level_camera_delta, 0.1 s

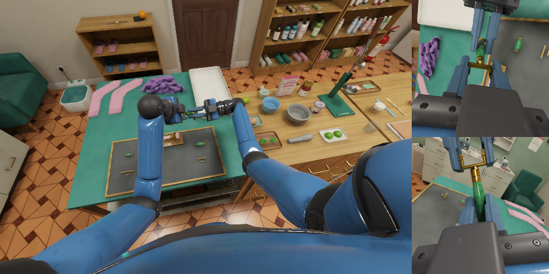R -71 574 508, -98 0 -22, -18 -56 81, 18. L -97 525 468, 27 76 59, 19 56 -81, 35. Base. Camera 839, 0 83 55, 100 0 0

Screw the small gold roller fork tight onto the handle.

R500499500500499500482 L500500499500501502513 B500500500
